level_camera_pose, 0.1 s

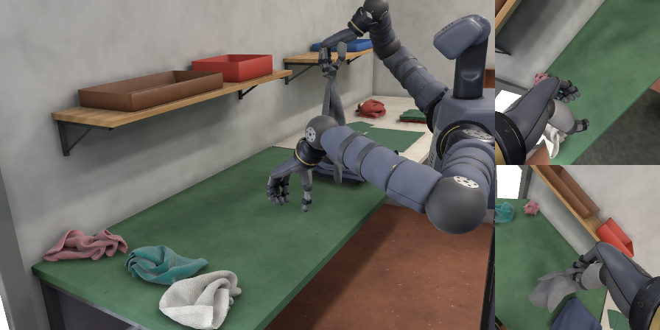R 240 204 1449, -13 99 3, -96 -13 26, 0, tips 14 39 124, 22 52 126, 5 50 126, -13 47 121, -28 49 110. L 89 454 1046, 0 100 0, 64 0 -77, 52, tips 15 -13 124, 21 -80 125, 4 -80 125, -13 -81 122, -27 -83 109. Base. Camera 647, -2 32 95, 100 5 0
R560551612487599503404487526000t500500500i500500500m500500500r500500500l500500500 L522614512500600500564500423052t500500500i500500500m500500500r500500500l500500500 B500500500

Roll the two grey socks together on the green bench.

R560552612t507542474i495472485m500486491 Lm500501500
